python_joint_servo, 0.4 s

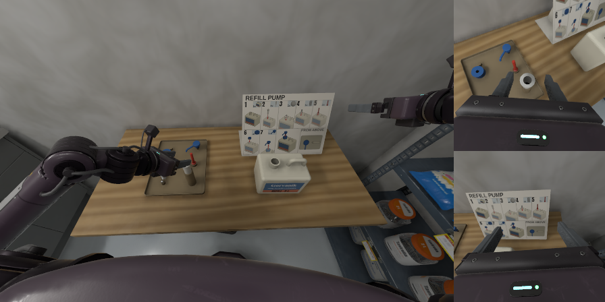R joints 37 104 -25 119 -42 2 -71, 545 -380 1242, 80 17 -57, 21 -98 0, 110. L joints -5 61 7 142 -67 -30 -83, 434 198 1072, 64 -31 -71, -44 -90 0, 61. Torso joints 807. Base. Camera 129 6 1512, 62 5 -78, 9 -100 0
right.servo_j([0.649, 1.810, -0.428, 2.082, -0.737, 0.031, -1.248])
right.gripper.move(0.110)
left.servo_j([-0.091, 1.068, 0.125, 2.480, -1.168, -0.528, -1.454])
left.gripper.move(0.061)
torso.move(0.807)
base.move(0.000, 0.000, 0.000)

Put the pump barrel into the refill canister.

left.servo_j([-0.119, 1.022, 0.058, 2.421, -1.075, -0.582, -1.585])
left.gripper.move(0.054)
